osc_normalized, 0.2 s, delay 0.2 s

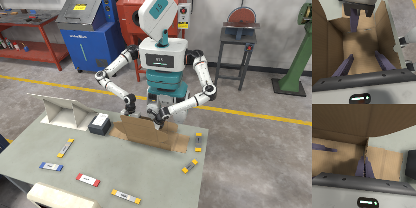R 513 -120 823, 29 0 -96, 0 -100 0, 3. L 486 3 819, 0 -48 -88, -100 1 0, 85. Base. Camera 1276 380 1869, -69 -27 -67, -30 95 -7

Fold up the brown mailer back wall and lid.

[0.001, 0.002, -0.007, 0.000, 0.000, 0.000, 0.92, 0.009, 0.024, 0.285, 0.017, -0.020, 0.010, -0.23, 0.000, 0.000, 0.000]
